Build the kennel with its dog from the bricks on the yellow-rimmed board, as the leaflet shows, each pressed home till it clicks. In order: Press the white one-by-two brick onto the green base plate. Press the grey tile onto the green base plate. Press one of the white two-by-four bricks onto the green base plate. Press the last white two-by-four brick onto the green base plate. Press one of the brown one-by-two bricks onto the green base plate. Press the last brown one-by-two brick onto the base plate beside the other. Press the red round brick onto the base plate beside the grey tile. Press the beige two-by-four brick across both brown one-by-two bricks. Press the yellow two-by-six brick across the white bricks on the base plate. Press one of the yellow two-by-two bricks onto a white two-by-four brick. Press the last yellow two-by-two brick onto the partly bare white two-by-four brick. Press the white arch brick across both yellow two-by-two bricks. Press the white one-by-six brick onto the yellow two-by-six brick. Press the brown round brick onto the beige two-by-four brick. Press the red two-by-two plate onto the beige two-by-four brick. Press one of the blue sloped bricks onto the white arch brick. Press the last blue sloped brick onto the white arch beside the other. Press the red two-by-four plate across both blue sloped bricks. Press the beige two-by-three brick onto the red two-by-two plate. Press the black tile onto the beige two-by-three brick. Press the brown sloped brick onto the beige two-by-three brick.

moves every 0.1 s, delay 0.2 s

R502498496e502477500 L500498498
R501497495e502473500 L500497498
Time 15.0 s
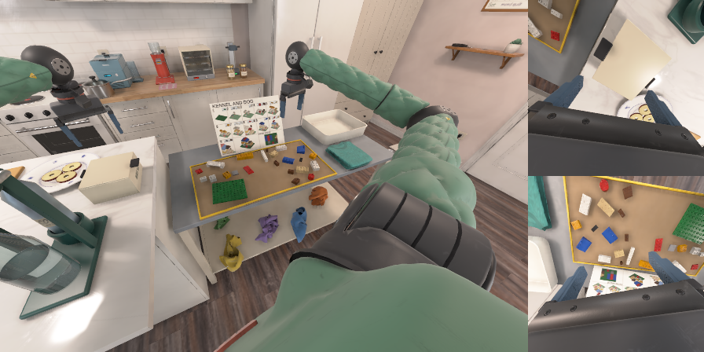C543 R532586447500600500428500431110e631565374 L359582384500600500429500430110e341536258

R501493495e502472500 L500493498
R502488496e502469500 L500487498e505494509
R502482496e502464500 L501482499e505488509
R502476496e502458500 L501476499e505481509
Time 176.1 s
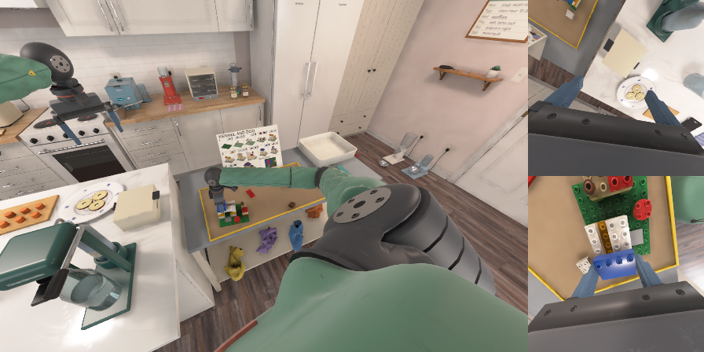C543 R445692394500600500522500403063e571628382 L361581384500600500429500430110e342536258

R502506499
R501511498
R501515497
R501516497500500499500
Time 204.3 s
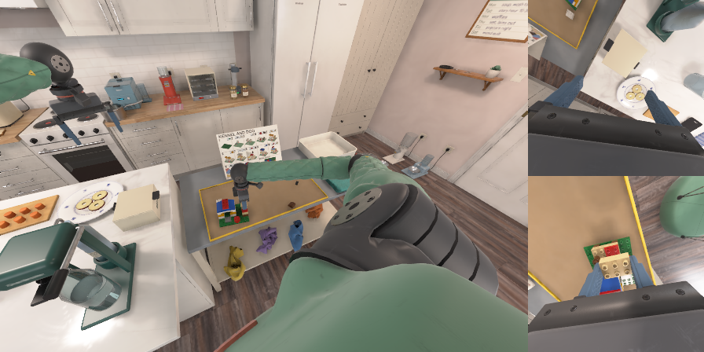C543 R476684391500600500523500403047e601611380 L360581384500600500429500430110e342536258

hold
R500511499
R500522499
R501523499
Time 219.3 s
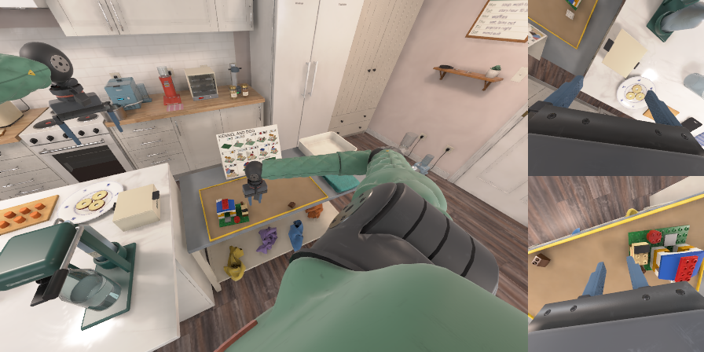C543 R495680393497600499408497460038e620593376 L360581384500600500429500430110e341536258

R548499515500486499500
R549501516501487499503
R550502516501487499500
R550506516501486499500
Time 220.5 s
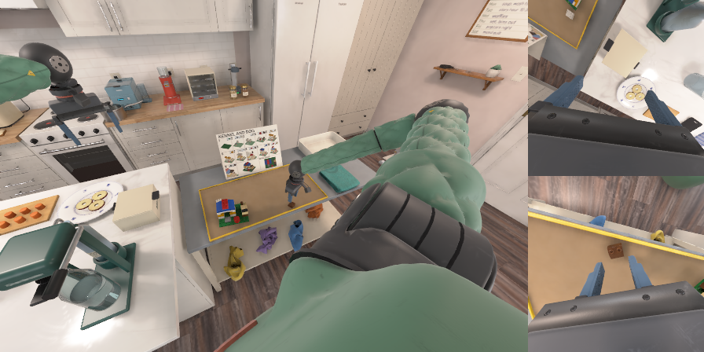C543 R541695409500600500437499423044e633559372 L360581384500600500429500430110e341536258

hold
hold
hold
R502512497500501500500
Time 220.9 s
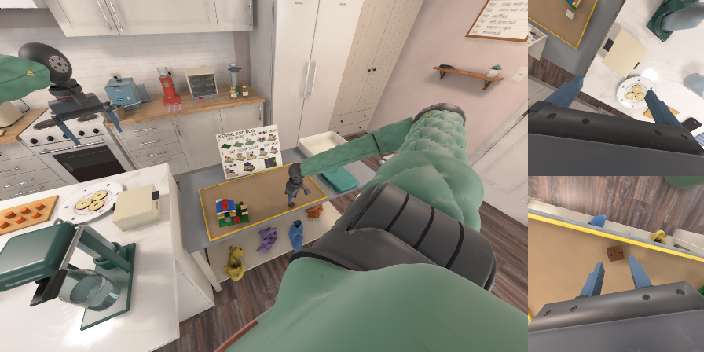C543 R541697409500600500437500423044e633561372 L360581384500600500429500430110e341536258

R503524496500502500500
R502526496
R500520498
R500510498
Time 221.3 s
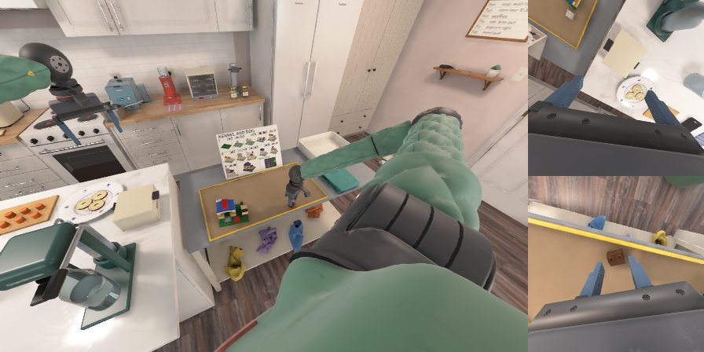C543 R542704408500600500435500424044e633568372 L360581384500600500429500430110e341536258

hold
R500497499
R500497499500500499460
R500498499500500500460
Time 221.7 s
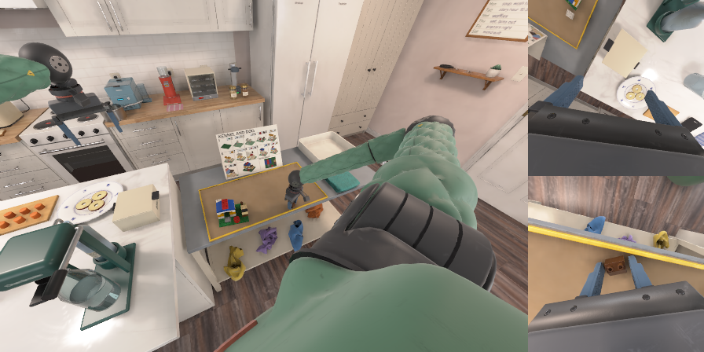C543 R542708408500600500435500424044e632571372 L360581384500600500429500430110e341536258

R500499499500500500460
R501499499501500500469
R500498499
R500498499500500500500
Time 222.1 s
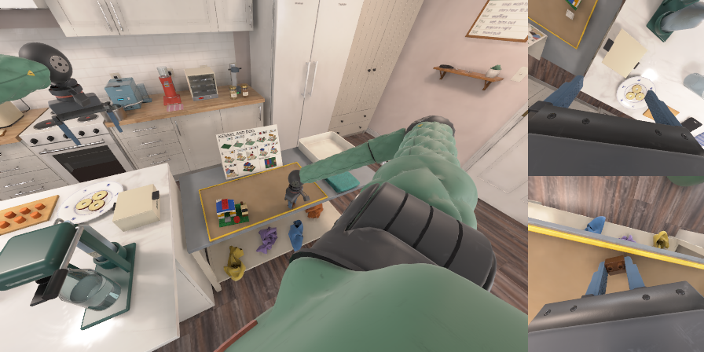C543 R542708408500600500435500424031e632571372 L360581384500600500429500430110e341536258

hold
hold
hold
hold
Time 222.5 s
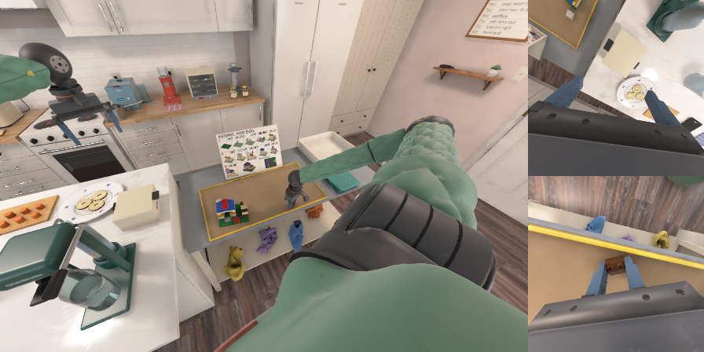C543 R542708408500600500435500424031e632571372 L360581384500600500429500430110e341536258

R500484499
R500470498
R496456497500503500500
R489451495500506500500
R478452493500510500500
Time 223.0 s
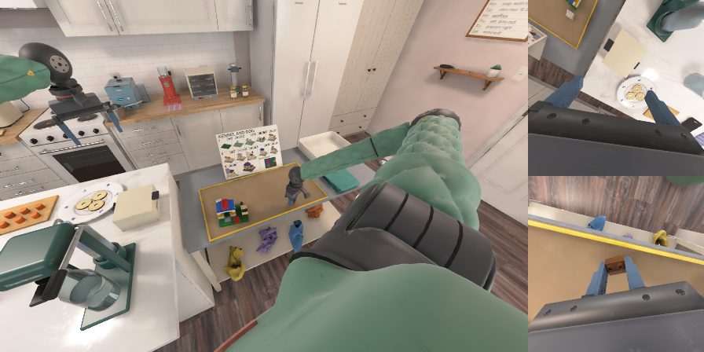C543 R542701408500600500435500424031e633566372 L360581384500600500429500430110e341536258

R467461491500511500500
R458470490500512500500
R453479488500512500500
R448487486500513500500
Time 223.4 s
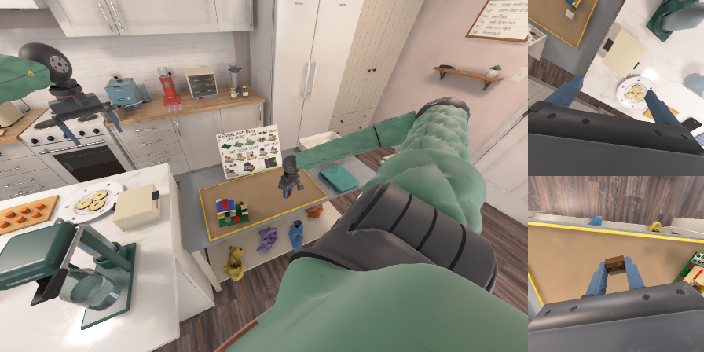C543 R529681405500600500423500436031e633560373 L360581384500600500429500430110e341536258

R447492486500512500500e476564508
R447496486500512500500
R448498486500512500500
R448501484500512500500
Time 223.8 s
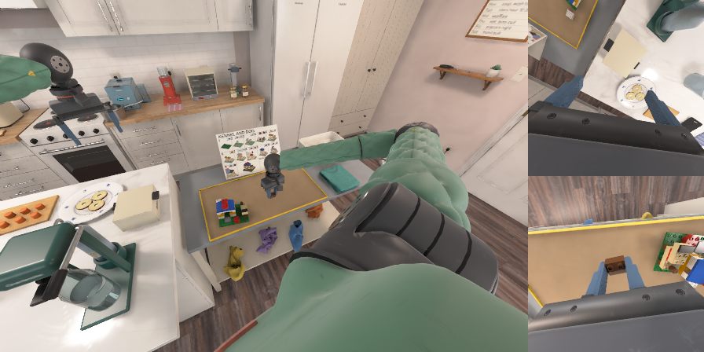C543 R509678400500600500414500449031e627577375 L360581384500600500429500430110e341536258

R448502485501512500500
R452505487501512500500
R458507489500511500500
R470508491500508500500
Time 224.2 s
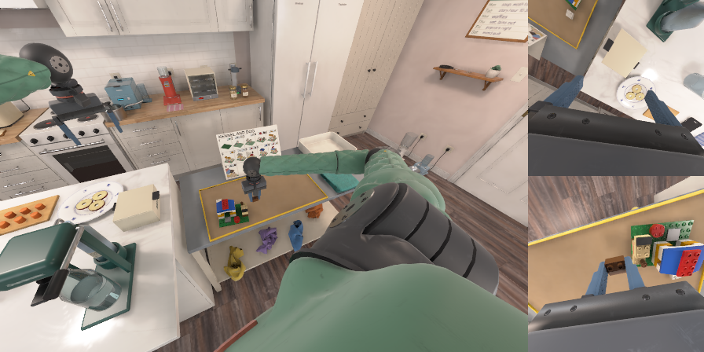C543 R487679395500600500406500466031e613602377 L360581384500600500429500430110e341536258

R482508494501505500500
R492506496
R497504498500501501500
hold
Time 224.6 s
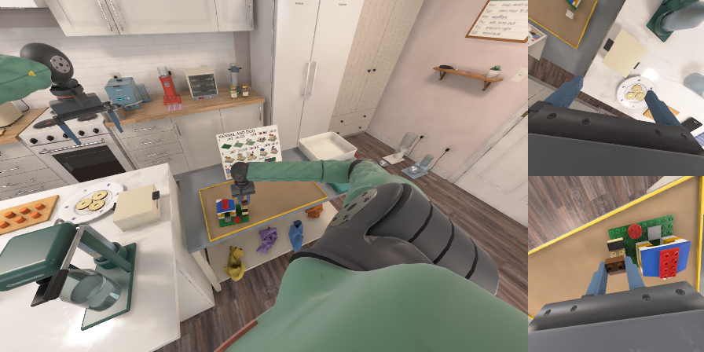C543 R476683392501600500403501476031e601617377 L360581384500600500429500430110e342536258

R500499499
hold
hold
R500505499
R500512499
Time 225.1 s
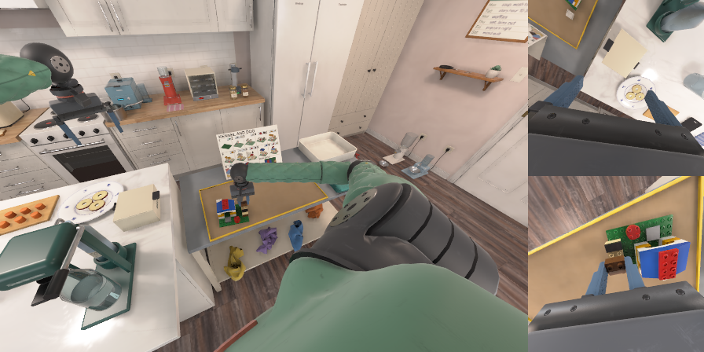C543 R475684392500600500403500476031e600617377 L360581384500600500429500430110e341536258

R500513498
R501509498
R501506498
R501503498
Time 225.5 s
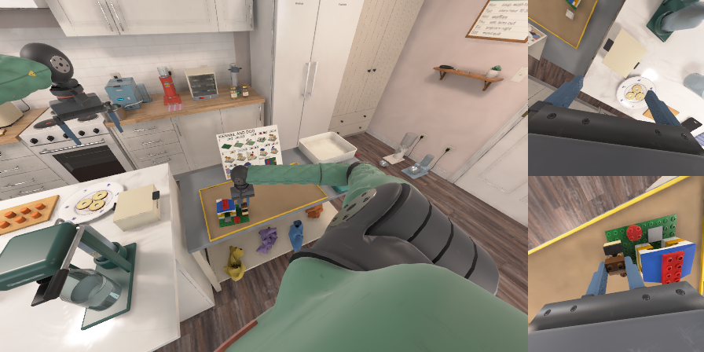C543 R475688392500600499403500476031e600619376 L360581384500600500429500430110e342536258

R501500498
R502500497
R500500497
R498500498
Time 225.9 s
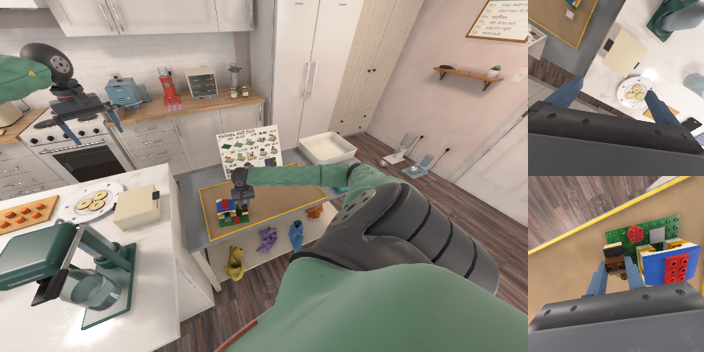C543 R475690392500600500403500476031e600619376 L360581384500600500429500430110e341536258

R499500499
R501500499
R501500500
R500501499
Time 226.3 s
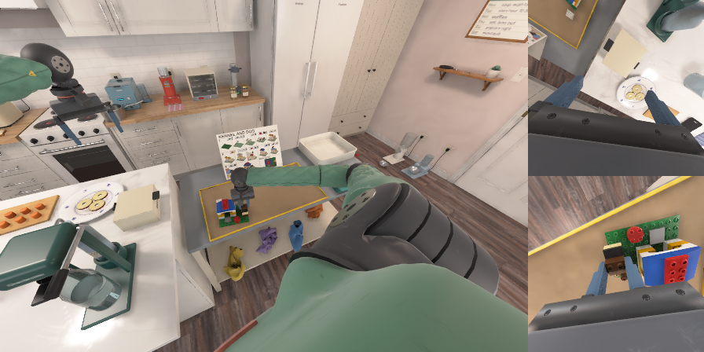C543 R475690392500600500403500476031e600619376 L360581384500600500429500430110e341536258

R500504499
R500507499
R500508499
R500507498
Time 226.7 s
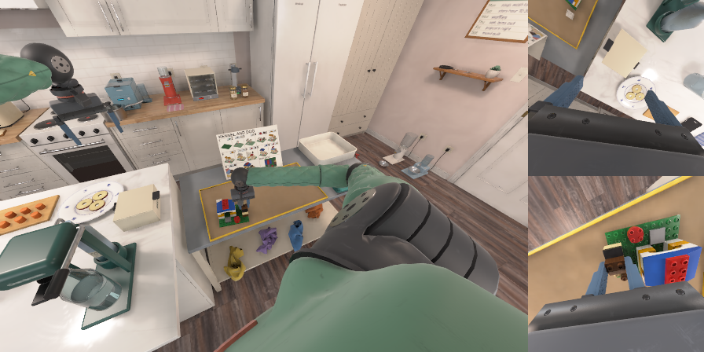C543 R475691392500600500403500476031e600620376 L360581384500600500429500430110e341536259

R500505499
R500503499
R500501499
R500500499
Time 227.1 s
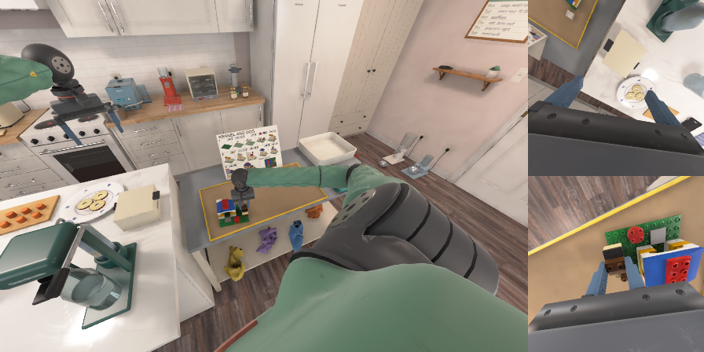C543 R475691392500600500403500476031e600620376 L360581385500600500429500430110e342536259

hold
R500499499
hold
hold
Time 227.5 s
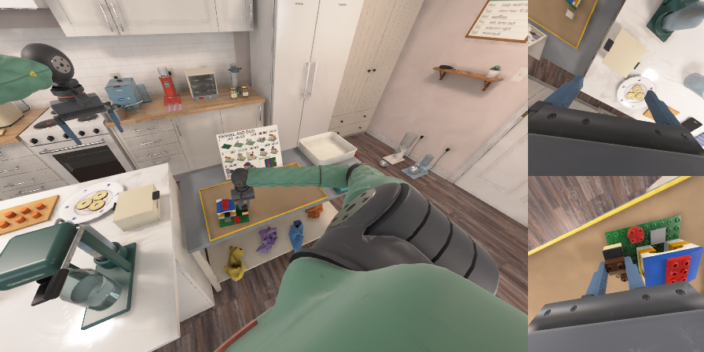C543 R475691392500600500403500476031e600620376 L360581385500600500429500430110e342536259

R500499499500500500510
R500499499500500500507
hold
hold
R500496499
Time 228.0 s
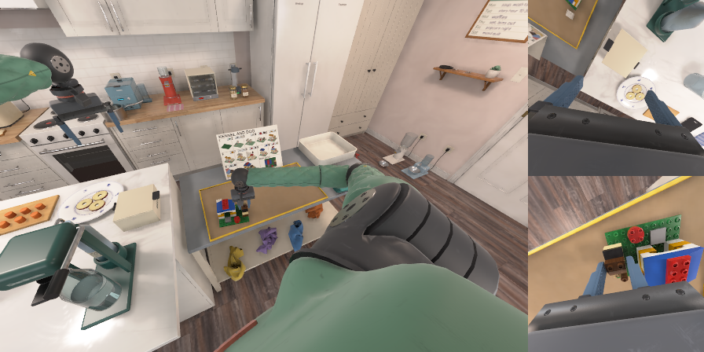C543 R475691392500600500403500476041e600620376 L360581384500600500429500430110e342536258

R500484498e495496506
R500469498501500500522
R500455499
R500446497
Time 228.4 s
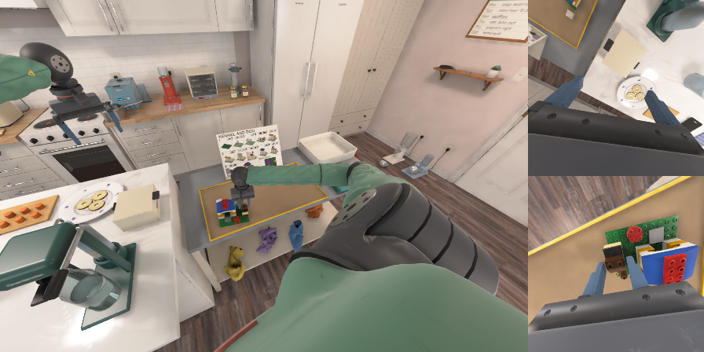C543 R475687391500600500403500476038e600618376 L360581384500600500429500430110e341535258

R501443494
R502445490
R504460480
R506475473
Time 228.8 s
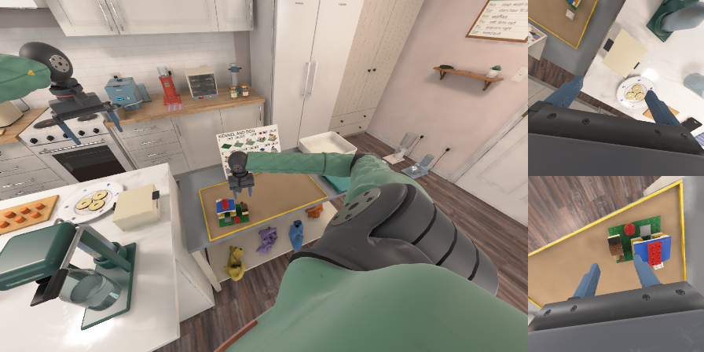C543 R476665390500600501403500476060e602610380 L360581384500600500429500430110e341536258

R505488474
R503496481
R502499489
hold
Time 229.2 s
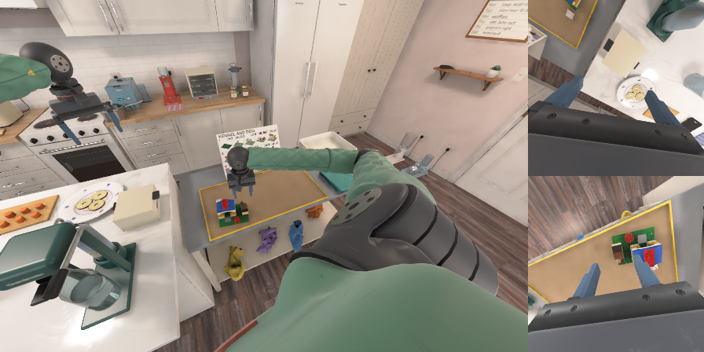C543 R478656381500600501403500476060e604607381 L360581384500600500429500430110e341536258

hold
hold
hold
hold
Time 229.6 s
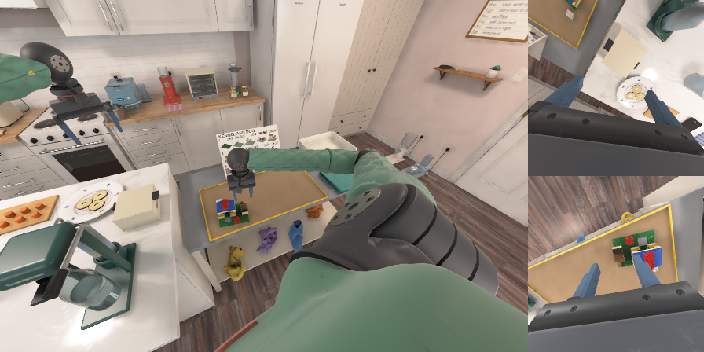C543 R478656379500600500403500476060e604607381 L360581384500600500429500430110e342536258

hold
hold
hold
hold
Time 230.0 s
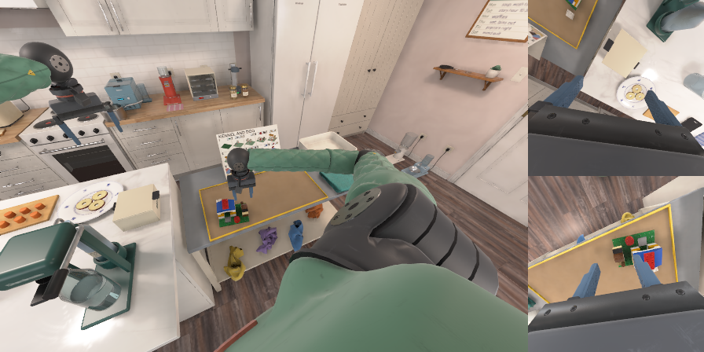C543 R478656379500600500403500476060e604607381 L360581384500600500429500430110e341536258

hold
hold
hold
hold
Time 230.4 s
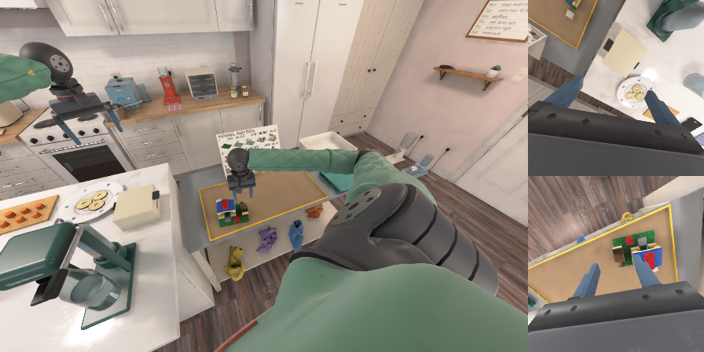C543 R478656379500600500403500476060e604607381 L360581384500600500429500430110e341536258

done
